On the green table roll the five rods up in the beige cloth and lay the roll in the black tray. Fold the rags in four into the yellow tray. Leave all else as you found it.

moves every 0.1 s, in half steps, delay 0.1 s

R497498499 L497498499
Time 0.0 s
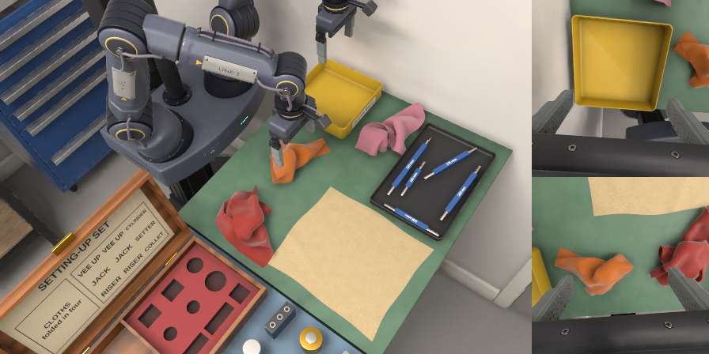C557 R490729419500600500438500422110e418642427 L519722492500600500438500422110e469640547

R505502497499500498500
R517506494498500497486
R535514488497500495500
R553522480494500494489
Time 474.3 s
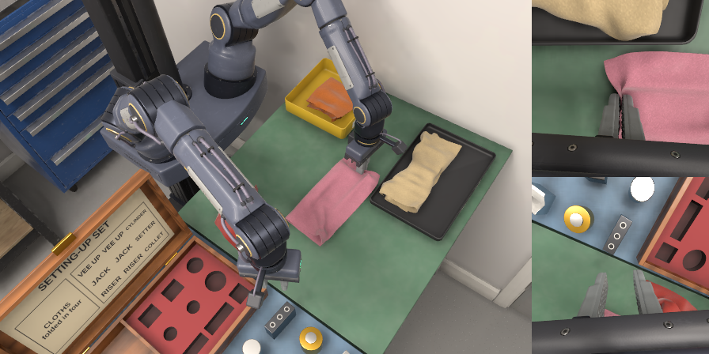C557 R477733336500600500401500515030e430662398 L532773430495600495431493428003e505666486

L494472494504500495500
L492472495504500495500
L492474495504500495500
L493482497
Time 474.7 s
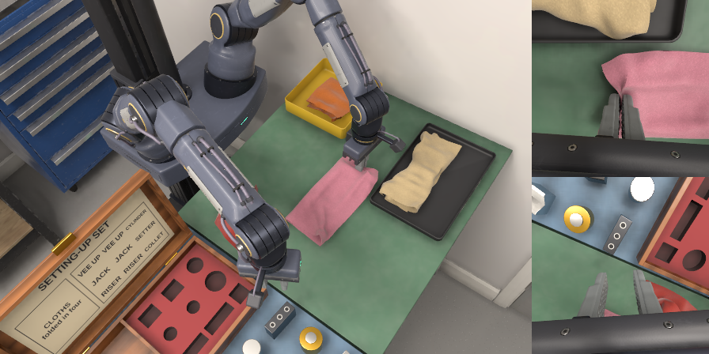C557 R477733336500600500401500515030e430662398 L531767428499600498431498427003e501663485

L497488499503500498500
L498494501
hold
hold
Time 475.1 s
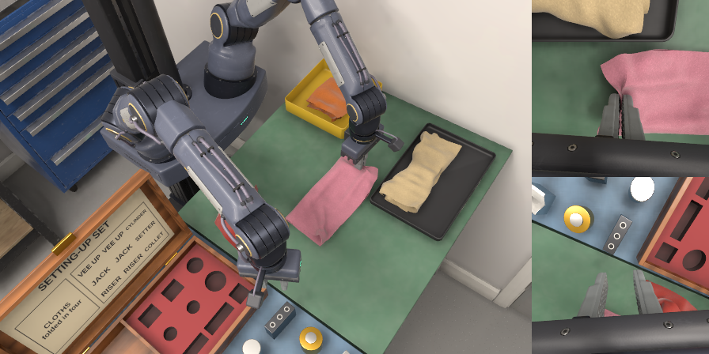C557 R477733336500600500401500515030e430662398 L531765427500600500431500427003e500662485

hold
L496494498
L491488494502500499500
L486480488502500496500
L483476484504500495500
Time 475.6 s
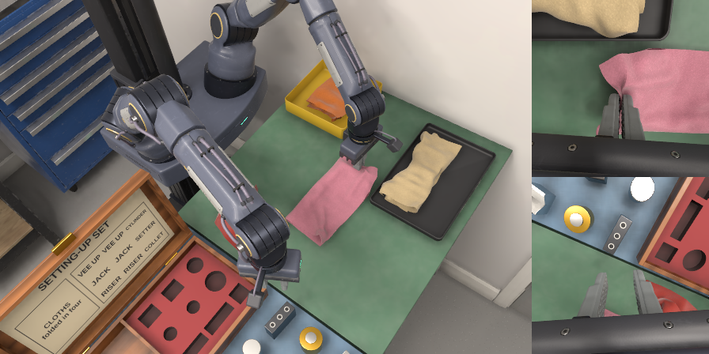C557 R477733336500600500401500515030e430662398 L530764426500600501431501427003e499662484

L479470480504500495500
L477468477504500495500
L473470474504500495500
L473474474505500497500
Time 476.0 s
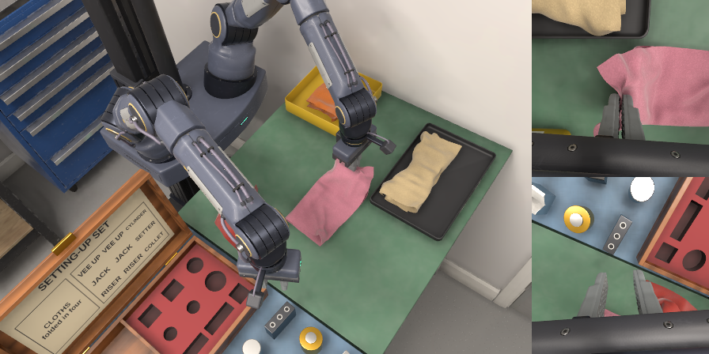C557 R477733336500600500401500515030e430662398 L526758422504600504431505427003e495660482

L472480473507500496500
L471484471504500495500
L467486469504500495500
L469486472504500495500
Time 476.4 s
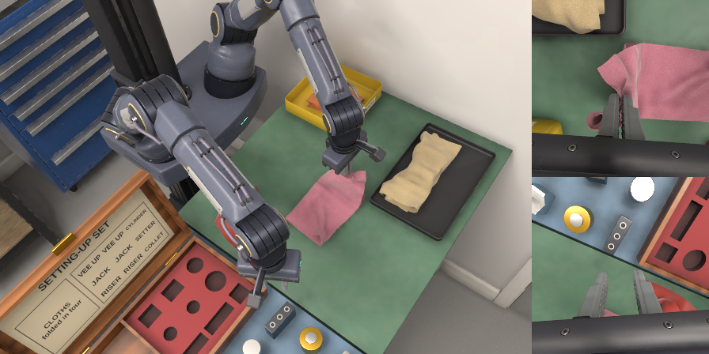C557 R477733336500600500401500515030e430662398 L519754415507599508432510428003e489660476

L468492470504500495500
L471496471504500495500
L470504469504500495500
L468508470504500495500
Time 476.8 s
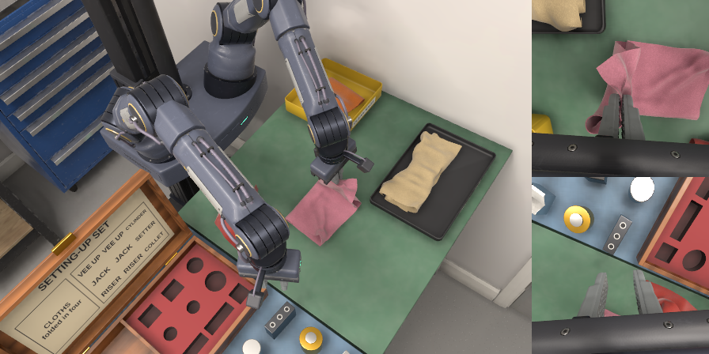C557 R477733336500600500401500515030e430662398 L514753409510599511432515428003e485662472

L469512472504500495500
L469514472505500497500
L471518471505500497500
L473520474504500495500
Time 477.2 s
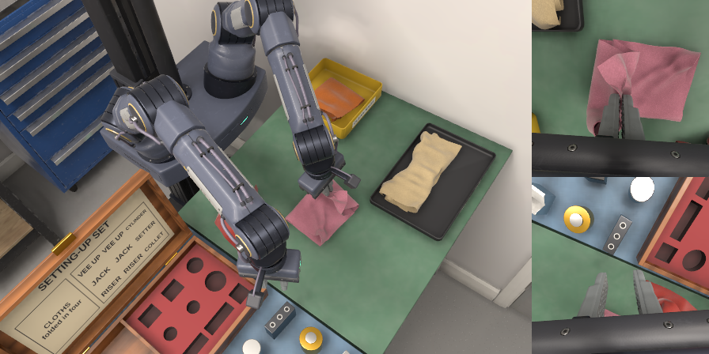C557 R477733336500600500401500515030e430662398 L507756403513598514433519429003e481666465

L474524476
L475526478501500497500
L479528480502500499500
L479526480503500498500
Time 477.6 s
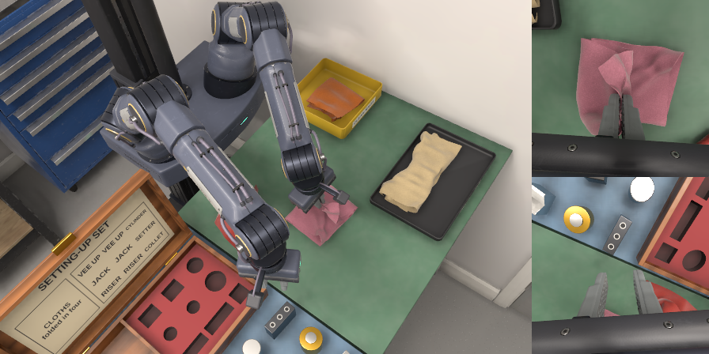C557 R477733336500600500401500515030e430662398 L502761397515597516433522429003e477672459

L485520486
L489512493
L496506498
hold
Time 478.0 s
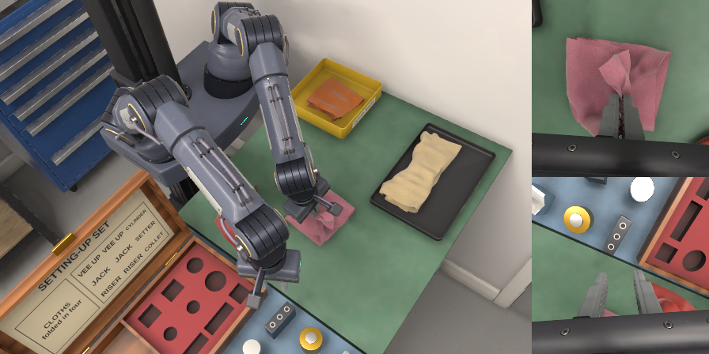C557 R477733336500600500401500515030e430662398 L499765395516597518433524429003e475676455

hold
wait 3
L500498504
L500496504
hold
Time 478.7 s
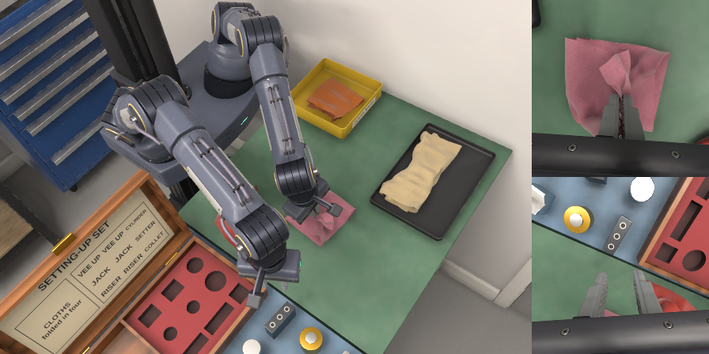C557 R477733336500600500401500515030e430662398 L499766394516597517433524429003e475677455

hold
hold
L498502501501500497500
L496506500502500496500
L492510495506500494500
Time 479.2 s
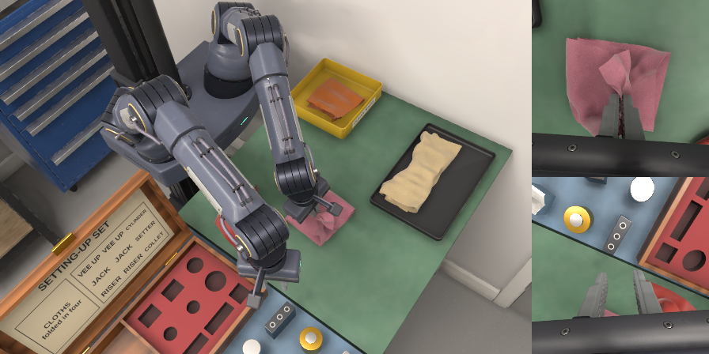C557 R477733336500600500401500515030e430662398 L500765394517597518433524429003e475677455

L490512492508500493500
L488516491509500492500
L489516493508500490500
L490516492508502490500
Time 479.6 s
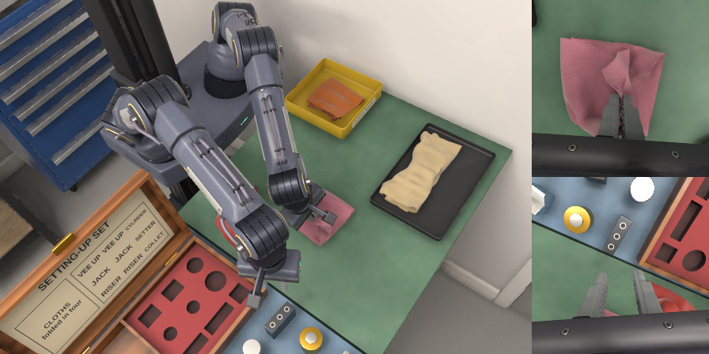C557 R477733336500600500401500515030e430662398 L497769392522595523435532431003e470684450

L490514495508502493500
L490512495506500494500
L492508495504500495504
L495504496
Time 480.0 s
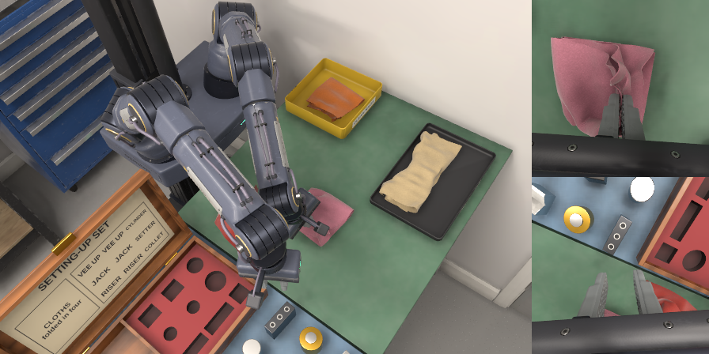C557 R477733336500600500401500515030e430662398 L496771391526593527436538433003e468688447

L497502499500500500507
L498498501
L498498501497500502510
L497498499
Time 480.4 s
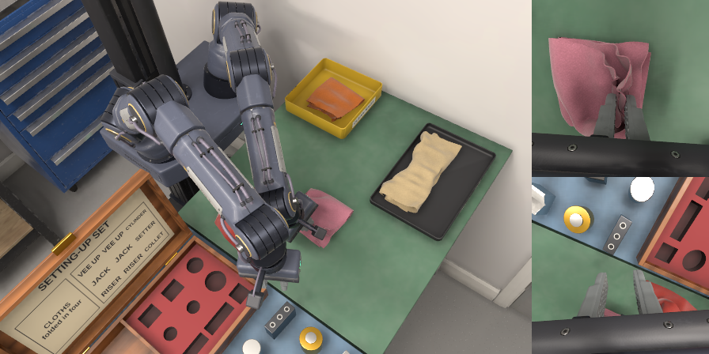C557 R477733336500600500401500515030e430662398 L495772390527592528436539433010e467690446

L497498502498500504504
L496498500498500504500
L498496501497500502500
L498496501497500502500
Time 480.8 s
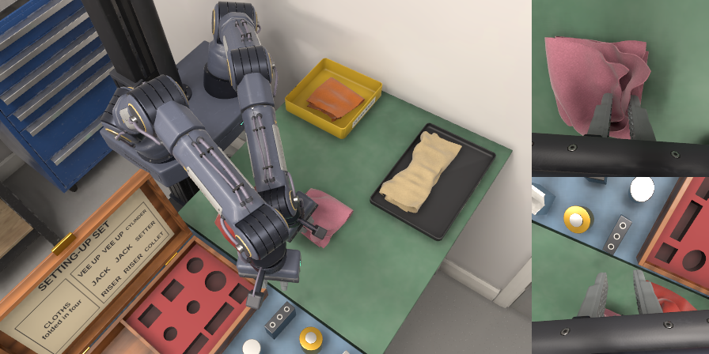C557 R477733336500600500401500515030e430662398 L494772389525593527436537433018e467690446

L498496501497500502506
hold
hold
hold
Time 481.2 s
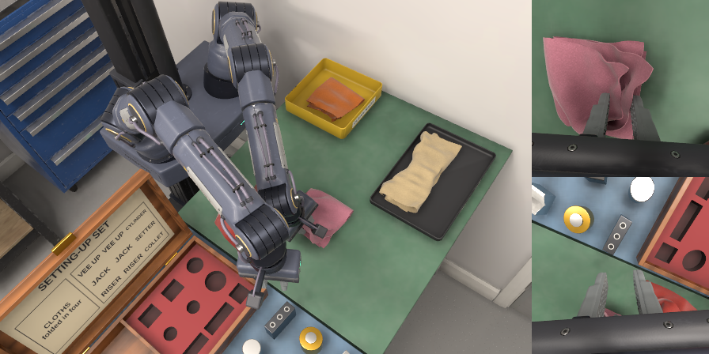C557 R477733336500600500401500515030e430662398 L494772389524594525435534432024e468688447

L497498499498500501500
L495498499497500502500
L492496495494500506500
L490494495492500507500
L489490490492500507500
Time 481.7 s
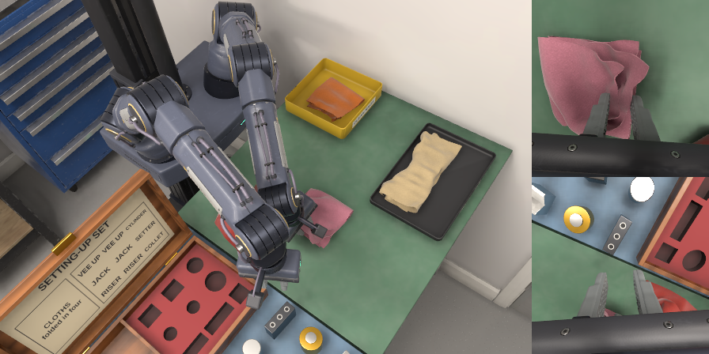C557 R477733336500600500401500515030e430662398 L493771388521595522434531431024e468688447

L487486489491500508504
L491480494488500512500
L495472499487500513509
L499462503483500515500
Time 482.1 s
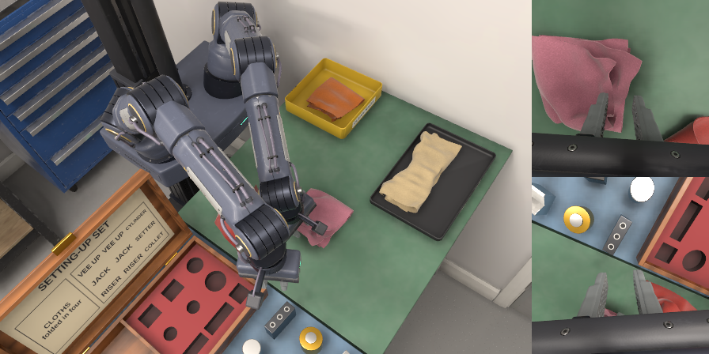C557 R477733336500600500401500515030e430662398 L491768386514598515432520429033e471683450

L500456504482500516500
L504456507484500517500
L501460506486500515507
L503470505490500511500
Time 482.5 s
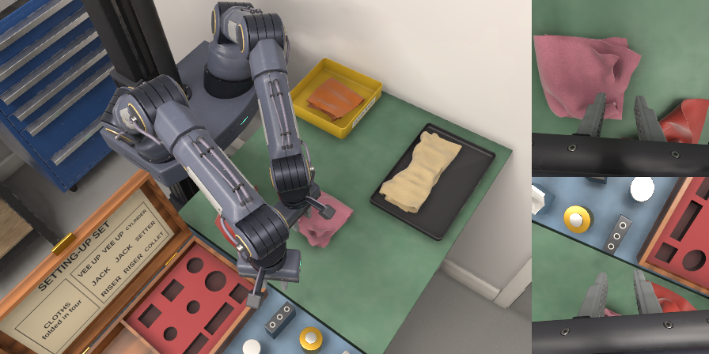C557 R477733336500600500401500515030e430662398 L491760386504600504431506428039e475676456

L500480504492500507500
L499490503
hold
hold
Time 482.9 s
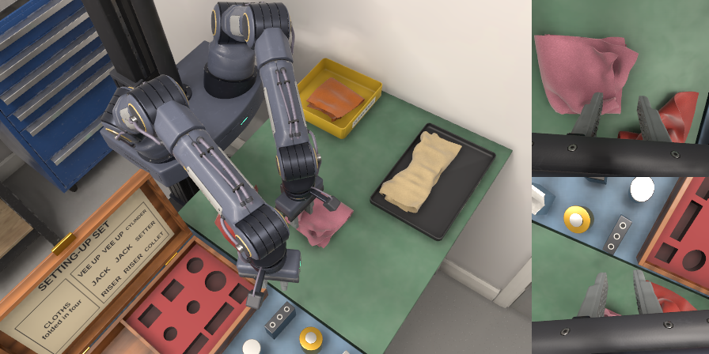C557 R477733336500600500401500515030e430662398 L492757386500600500431500428040e478672459

L502498503500504500500
L502498503500510500500
L505500504500518500500
L505500504500526500496
L505500504500532500500
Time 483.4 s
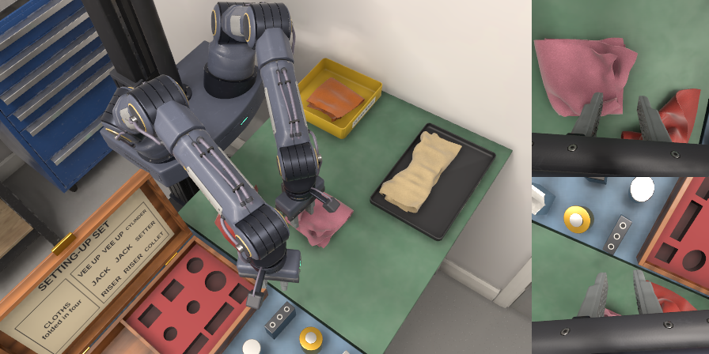C557 R477733336500600500401500515030e430662398 L492757386500600500426500433040e479672459

L504500502500536500500
L505500504500534500500
L505500504498534501496
L505500504498534501500
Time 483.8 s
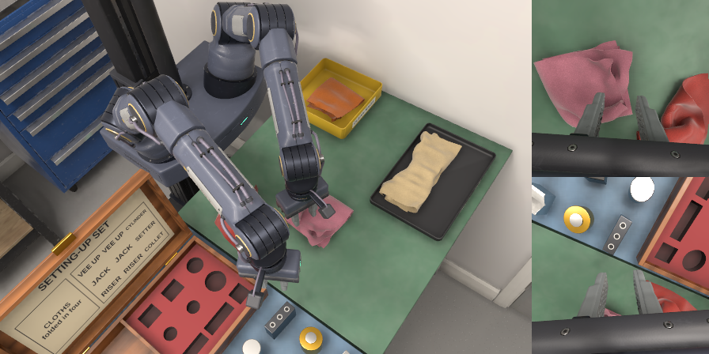C557 R477733336500600500401500515030e430662398 L493758387500600500411500454032e482673460

L507500503500536500500
L507502503500536500500
L507502503500534500497
L505500504499534498500
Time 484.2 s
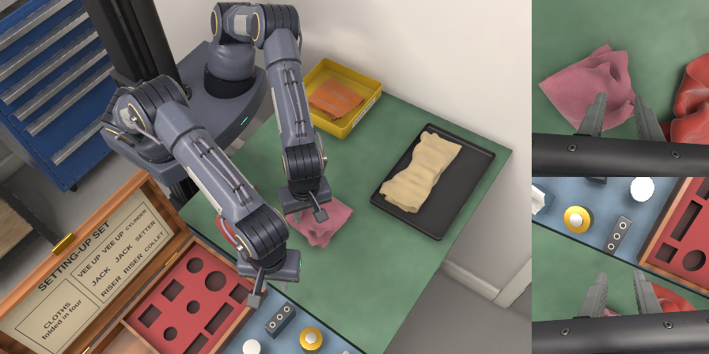C557 R477733336500600500401500515030e430662398 L495758387499600500402499478029e484674460

L504500502500534500500
L505500504500536500500
L508502505500534500496
L505500504500534500500
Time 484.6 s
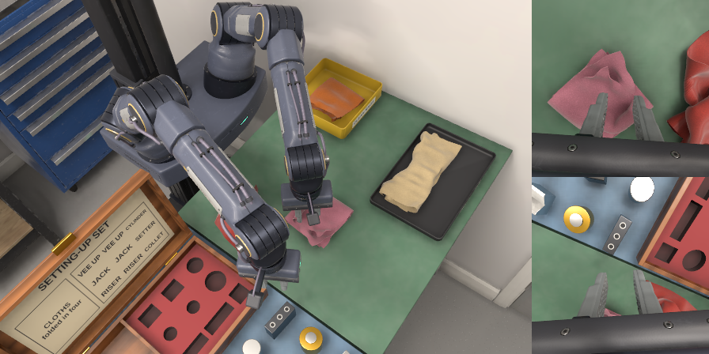C557 R477733336500600500401500515030e430662398 L496759387500600500400500503025e486675461

L505500504500534500500
L505500504500534500500
L505500504498534501496
L507500503500534500500
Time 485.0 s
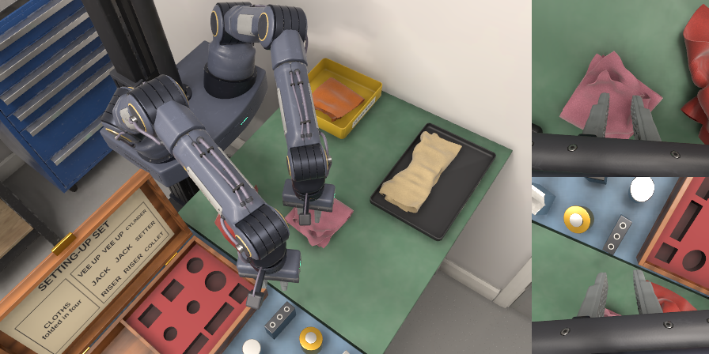C557 R477733336500600500401500515030e430662398 L497759387500600500404499527021e488676461

L507500503499534498500
L504500502500534500500
L505500504500534500497
L505504504500530500500
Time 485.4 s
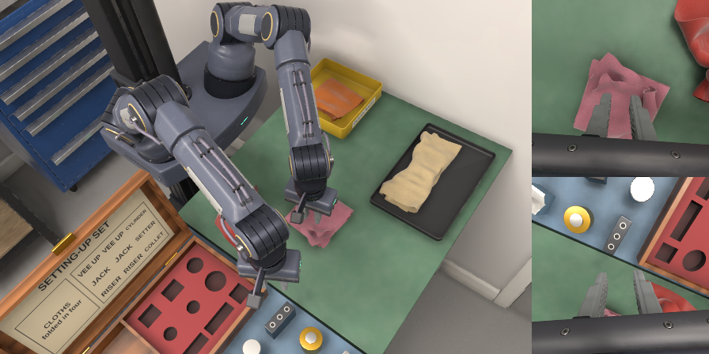C557 R477733336500600500401500515030e430662398 L498759387500600500412500547021e489677461

L504506502498526501500
L502512503498518501500
L502518503500510500500
L499524503
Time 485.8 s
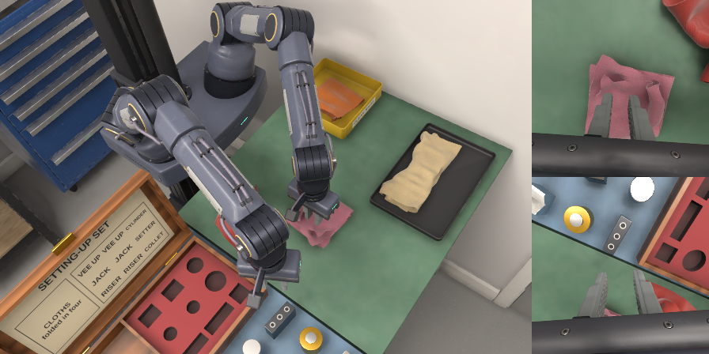C557 R477733336500600500401500515030e430662398 L499761387499600500422499562018e491678462

L499524503
L499524503
L499526503
L499526503
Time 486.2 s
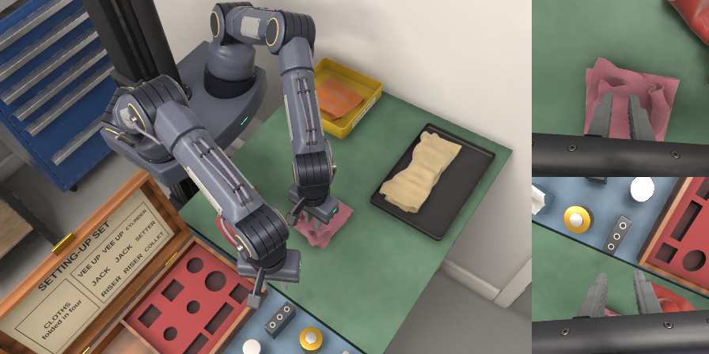C557 R477733336500600500401500515030e430662398 L499766387499600501423499564018e491680460

L499524503
L499524503
L500522504
L500516504
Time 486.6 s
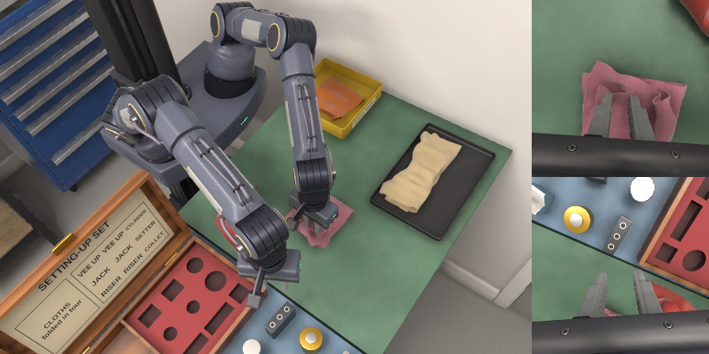C557 R477733336500600500401500515030e430662398 L499771387499600501423499564018e491683459

L499510503
L498506501
hold
hold
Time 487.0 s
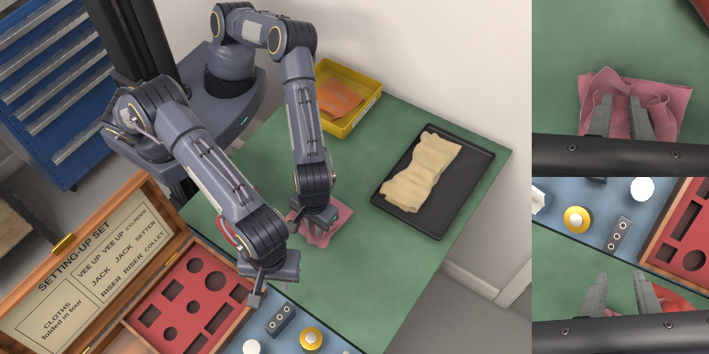C557 R477733336500600500401500515030e430662398 L499774387499600501423499564018e492684459

L499498503
L499498503499500498505
L498498504
L494498506500498500511
L494500506
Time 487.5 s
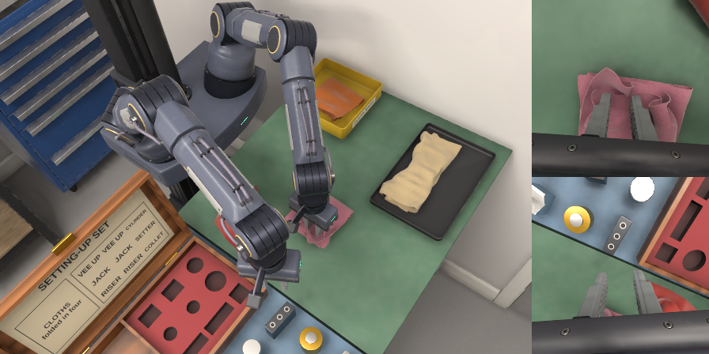C557 R477733336500600500401500515030e430662398 L499774387500600500423500564028e491683459

L494500506500498500506
L494498506
L492498507500498500505
L492500507
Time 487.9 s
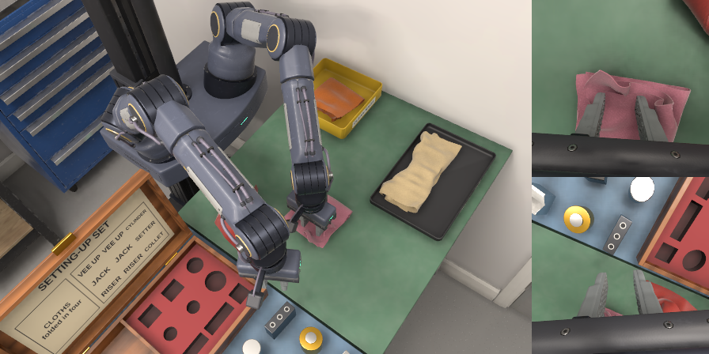C557 R477733336500600500401500515030e430662398 L497774388500600501422500563040e491683459

L495500508498498501506
L495498508498498501500
L495498508500496500506
L492500507
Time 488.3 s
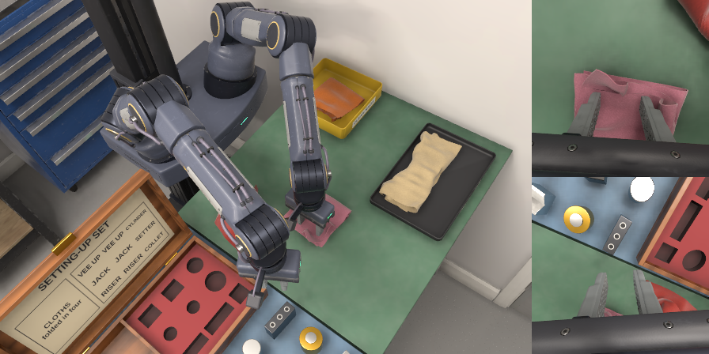C557 R477733336500600500401500515030e430662398 L496774389500600500421500561051e491681460

L494500506500498500506
L494498506
L494498506500500500505
L492500507
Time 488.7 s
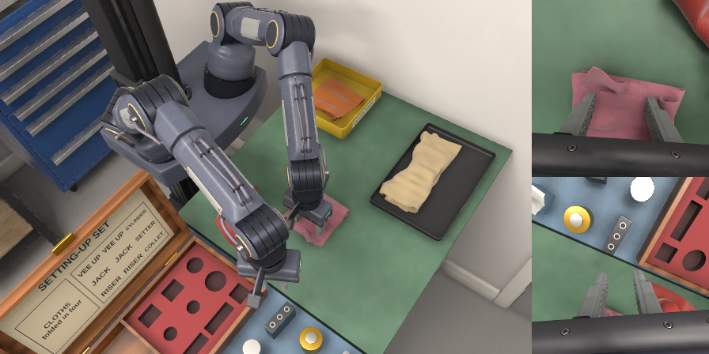C557 R477733336500600500401500515030e430662398 L495774390500600500420499560062e491680460

L494500506500498500506
L494498506
L494498506500500500506
L492500507500500500500
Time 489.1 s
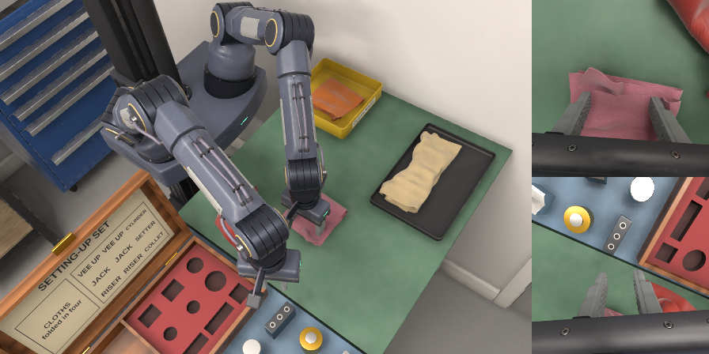C557 R477733336500600500401500515030e430662398 L494774391500600500420500560073e490680460

L492500507500500500506
L492498507
L494498506500500500506
L494500506
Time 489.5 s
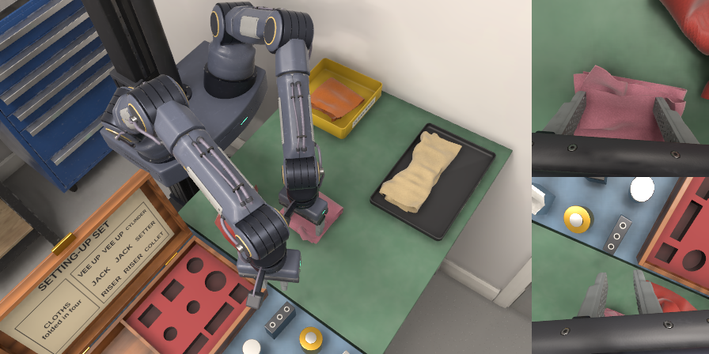C557 R477733336500600500401500515030e430662398 L493774391500600500420499560085e490679461

L495500508
hold
L498498504
hold
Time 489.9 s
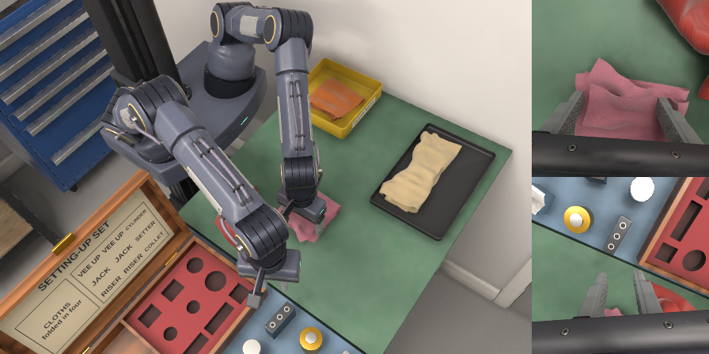C557 R477733336500600500401500515030e430662398 L492774392500600501420499560085e490678461

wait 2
L501494502
L501488502
L501478502
L501470502500498500494
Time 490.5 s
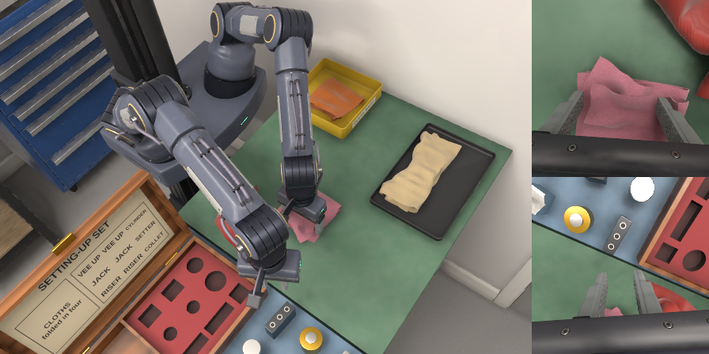C557 R477733336500600500401500515030e430662398 L492772392500600501420499560085e490677461

L502466503500494500495
L503470505498490501500
L506478510498482501500
L508486514500476500495
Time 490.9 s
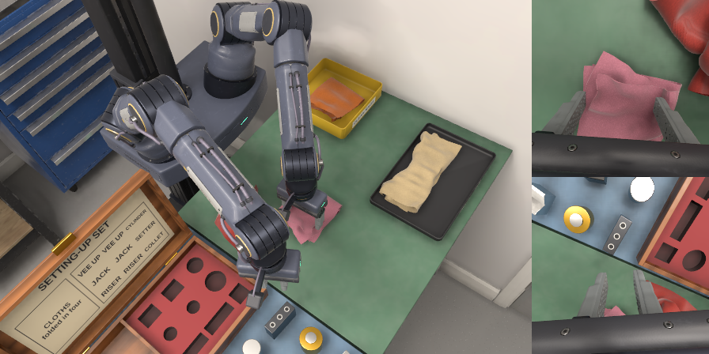C557 R477733336500600500401500515030e430662398 L493767392499600500417499555080e489675463

L509490515501470502500
L508492516499468503500
L509492518498468501500
L508494516500468500495
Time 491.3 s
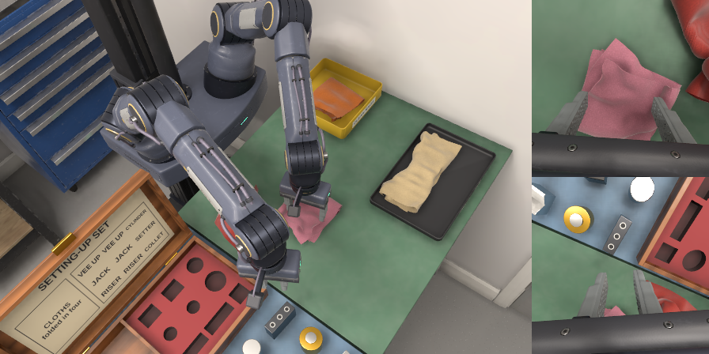C557 R477733336500600500401500515030e430662398 L494765395498600500407498537075e490672465

L509494515501466502500
L509494515499466503500
L510492517499466503500
L509492518498466501495
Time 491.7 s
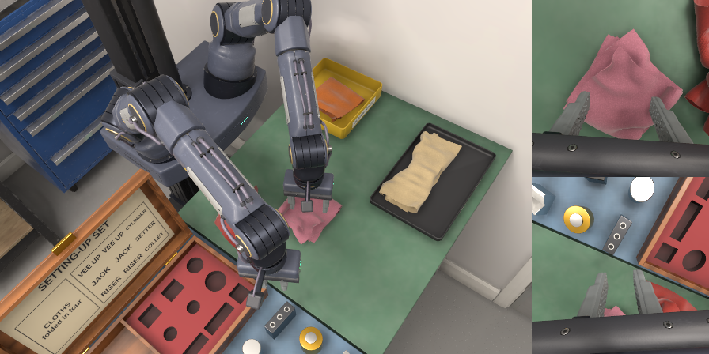C557 R477733336500600500401500515030e430662398 L496764398497600499401497514070e489670467

L508492516498466501500
L508492516501466502500
L509494515501468502500
L509494515499466503495
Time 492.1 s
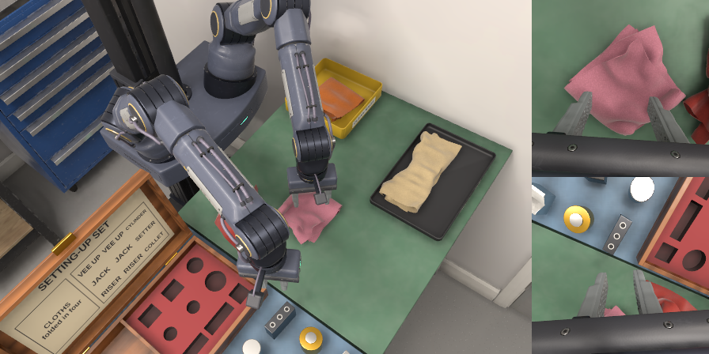C557 R477733336500600500401500515030e430662398 L498763400496600498401496490065e489667470

L510494517498466501500
L508494516499468503500
L508492516501468502500
L509492515501466502495
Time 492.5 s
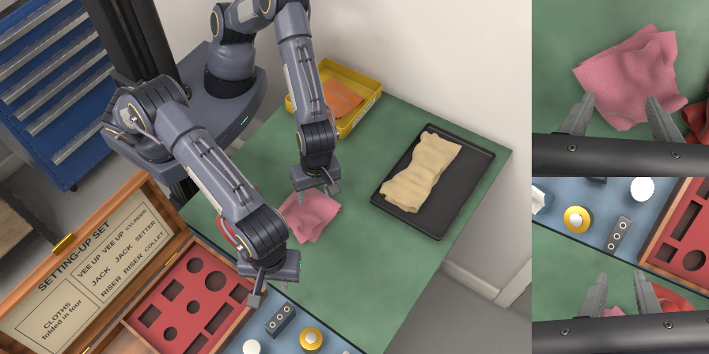C557 R477733336500600500401500515030e430662398 L500762403496600497406495467060e489664472

L508492516498466501500
L508494516498466501500
L508492516499468503500
L509494515501468502500
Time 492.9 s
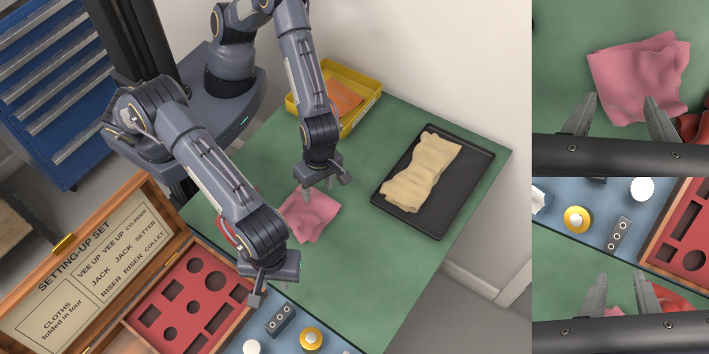C557 R477733336500600500401500515030e430662398 L502761406496600495417494445055e488662474

L509494515500468500500
L507494515500472500495
L504494511498478501500
L504496507499486503500
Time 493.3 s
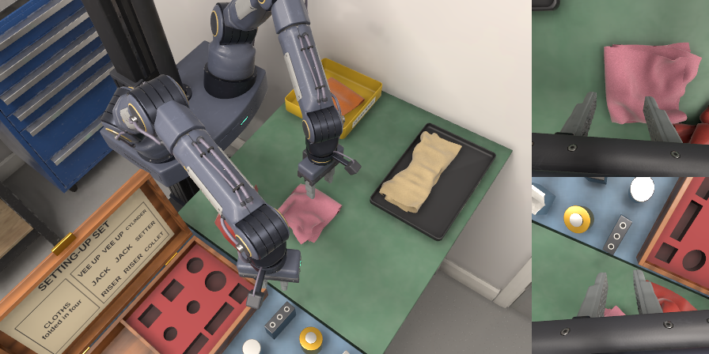C557 R477733336500600500401500515030e430662398 L504760409496600495430493429055e487660476

L501498506500492500500
hold
L499498503500500500500
hold
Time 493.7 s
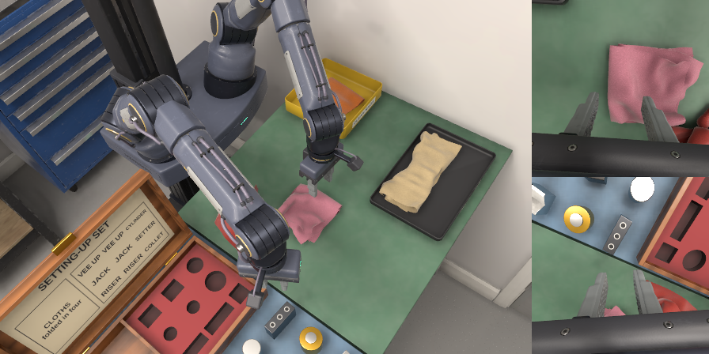C557 R477733336500600500401500515030e430662398 L504759409496600494434493425050e487659476

hold
hold
L499504503
L498510504498498501500
L498520504498496501500
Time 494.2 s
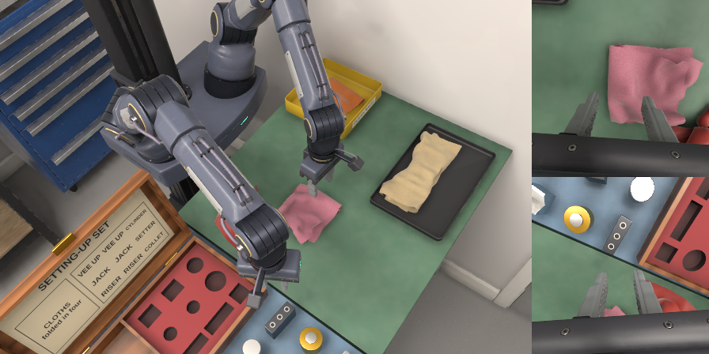C557 R477733336500600500401500515030e430662398 L504760409495600494434493425050e487659476

L497526502497496502500
L495530503497496502500
L495532503497494502500
L497528502
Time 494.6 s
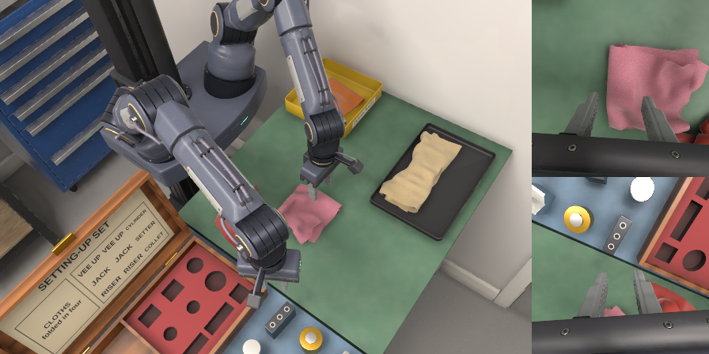C557 R477733336500600500401500515030e430662398 L504765409494600493436491424050e488661475

L498524504
L498518501498498501500
L498516501
L498514501
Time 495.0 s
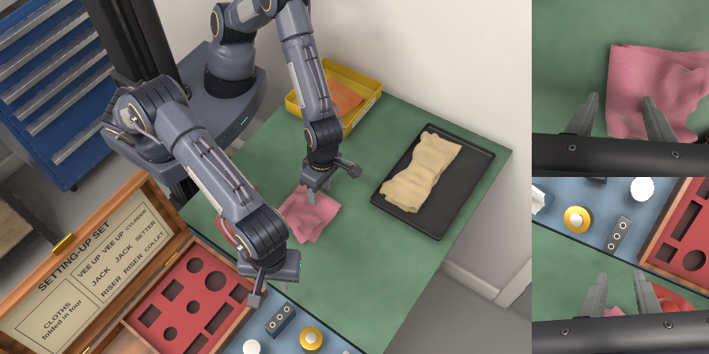C557 R477733336500600500401500515030e430662398 L503770410494599492438490422050e489663473

L498516501
L499514503
L499514503500500500495
L498510501
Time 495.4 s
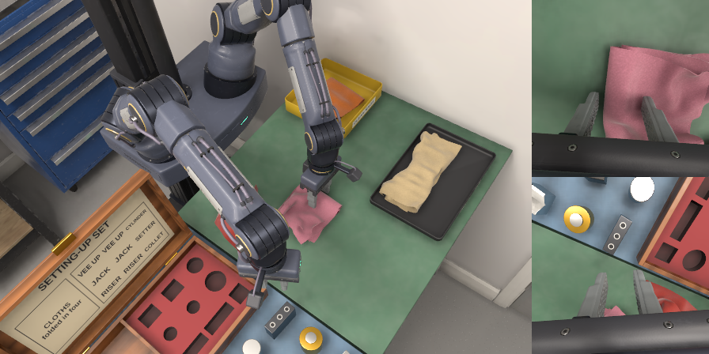C557 R477733336500600500401500515030e430662398 L503774409493599491438489422050e490665472

L498506501
hold
hold
hold
hold
